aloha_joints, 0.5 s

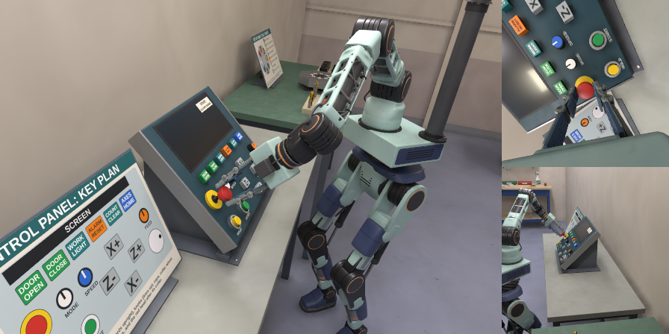R joints -31 55 7 67 -56 65 -149, 674 220 982, 47 -51 -72, -35 64 -68, 36. Torso joints 390. Base. Camera 991 962 1480, -39 -79 -47, -91 40 9
[-0.549, 0.967, 0.123, 1.171, -0.984, 1.140, -2.595, 0.26, 0.390, 0.000, 0.000, 0.000]

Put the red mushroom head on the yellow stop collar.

[-0.545, 0.967, 0.115, 1.189, -0.999, 1.117, -2.585, 0.20, 0.390, 0.000, 0.000, 0.000]
